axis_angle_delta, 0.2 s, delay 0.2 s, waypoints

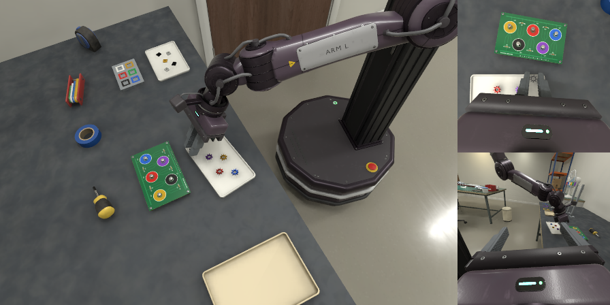R 472 -99 193, -23 97 -7, 95 24 20, 110. L 619 253 33, 49 14 -86, 27 -96 0, 16. Camera 584 669 646, -7 -52 -85, -97 24 -7

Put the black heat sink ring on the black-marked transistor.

right position: 0.1 0.0 0.0; rotation: -0.47 -0.88 0.03 0.1
left position: 4.5 4.2 1.8; rotation: -0.33 0.94 0.08 0.6; gripper: 0.0
